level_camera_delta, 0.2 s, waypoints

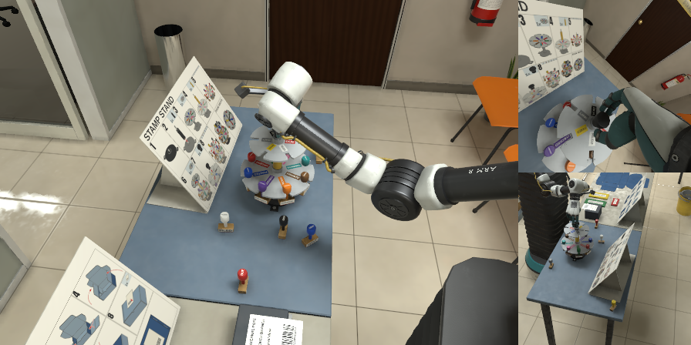R 42 632 794, 0 100 -1, 0 1 100, 35, tips 15 22 124, 24 73 125, 6 73 125, -10 41 57, -22 42 51. Base. Camera 888, -1 71 71, 100 1 0

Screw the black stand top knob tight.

R501499500501446500501t500498500i500500500m500500500r500499504l500499503 B500500500
